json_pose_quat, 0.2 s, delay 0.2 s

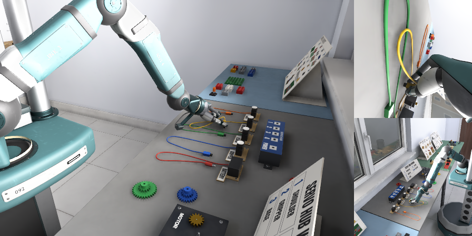R 345 619 17, 75 34 -57, -43 90 -3, 3, tips 9 32 126, 17 54 126, 7 45 65. Base. Camera 636 -205 452, -46 77 -44, 86 52 1
{"arm": {"position": [0.345, 0.619, 0.017], "rotation": [0.454, -0.204, 0.863, 0.089], "gripper": 0.003, "thumb": [0.009, 0.032, 0.126], "index": [0.017, 0.054, 0.126], "middle": [0.007, 0.045, 0.065]}, "base": [0.000, 0.000, 0.000]}

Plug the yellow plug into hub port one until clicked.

{"arm": {"position": [0.338, 0.616, 0.015], "rotation": [0.454, -0.210, 0.862, 0.089], "gripper": 0.000, "thumb": [0.016, 0.047, 0.123], "index": [0.018, 0.045, 0.123], "middle": [0.007, 0.044, 0.066]}}
